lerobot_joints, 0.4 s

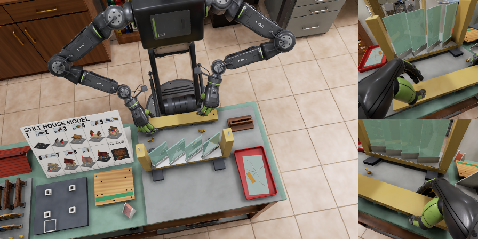R joints 44 65 -98 123 -15 -35 122, 352 -155 802, 5 51 -86, 100 -1 5, 51, tips 15 13 124, 21 80 125, 4 80 126, -13 78 122, -28 79 109. L joints 57 53 -105 134 -4 -56 120, 349 71 864, 6 -50 -86, -100 -1 -7, 21, tips 15 -29 125, 24 -65 125, 7 -65 125, -10 -40 66, -22 -39 60. Torso joints 458. Base. Camera 982 -51 2107, -43 1 -90, 16 99 -6
{"right_j1.pos": 44.4, "right_j2.pos": 65.4, "right_j3.pos": -98.3, "right_j4.pos": 122.6, "right_j5.pos": -14.7, "right_j6.pos": -34.6, "right_j7.pos": 122.5, "right_grip.pos": 53, "right_thumb_x.pos": 14.7, "right_thumb_y.pos": 13.3, "right_thumb_z.pos": 124.3, "right_index_x.pos": 21.0, "right_index_y.pos": 79.6, "right_index_z.pos": 125.3, "right_middle_x.pos": 4.1, "right_middle_y.pos": 79.6, "right_middle_z.pos": 125.6, "right_ring_x.pos": -12.9, "right_ring_y.pos": 77.8, "right_ring_z.pos": 121.6, "right_little_x.pos": -27.9, "right_little_y.pos": 78.8, "right_little_z.pos": 109.1, "left_j1.pos": 57.1, "left_j2.pos": 53.3, "left_j3.pos": -104.7, "left_j4.pos": 133.6, "left_j5.pos": -4.1, "left_j6.pos": -56.4, "left_j7.pos": 119.6, "left_grip.pos": 21, "left_thumb_x.pos": 15.2, "left_thumb_y.pos": -29.2, "left_thumb_z.pos": 124.7, "left_index_x.pos": 23.6, "left_index_y.pos": -64.8, "left_index_z.pos": 125.3, "left_middle_x.pos": 6.6, "left_middle_y.pos": -64.7, "left_middle_z.pos": 125.3, "left_ring_x.pos": -9.7, "left_ring_y.pos": -40.0, "left_ring_z.pos": 65.9, "left_little_x.pos": -21.7, "left_little_y.pos": -38.7, "left_little_z.pos": 59.9, "t1.pos": 458.2, "forward.pos": 0.0, "left.pos": 0.0, "turn_left.pos": 0.0}

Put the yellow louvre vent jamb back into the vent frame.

{"right_j1.pos": 44.3, "right_j2.pos": 65.4, "right_j3.pos": -98.3, "right_j4.pos": 122.6, "right_j5.pos": -14.9, "right_j6.pos": -34.8, "right_j7.pos": 122.4, "right_grip.pos": 38, "right_thumb_x.pos": 15.9, "right_thumb_y.pos": 64.4, "right_thumb_z.pos": 104.3, "right_index_x.pos": 20.5, "right_index_y.pos": 52.2, "right_index_z.pos": 119.0, "right_middle_x.pos": 4.5, "right_middle_y.pos": 63.6, "right_middle_z.pos": 121.6, "right_ring_x.pos": -12.1, "right_ring_y.pos": 69.9, "right_ring_z.pos": 119.9, "right_little_x.pos": -26.9, "right_little_y.pos": 76.3, "right_little_z.pos": 109.4, "left_j1.pos": 57.1, "left_j2.pos": 53.3, "left_j3.pos": -104.7, "left_j4.pos": 133.6, "left_j5.pos": -4.1, "left_j6.pos": -56.4, "left_j7.pos": 119.6, "left_grip.pos": 75, "left_thumb_x.pos": 14.5, "left_thumb_y.pos": 1.2, "left_thumb_z.pos": 125.5, "left_index_x.pos": 22.2, "left_index_y.pos": -95.8, "left_index_z.pos": 126.8, "left_middle_x.pos": 5.2, "left_middle_y.pos": -91.9, "left_middle_z.pos": 127.6, "left_ring_x.pos": -12.2, "left_ring_y.pos": -53.8, "left_ring_z.pos": 104.0, "left_little_x.pos": -21.1, "left_little_y.pos": -42.1, "left_little_z.pos": 85.0, "t1.pos": 458.2, "forward.pos": -0.1, "left.pos": 0.1, "turn_left.pos": 0.0}
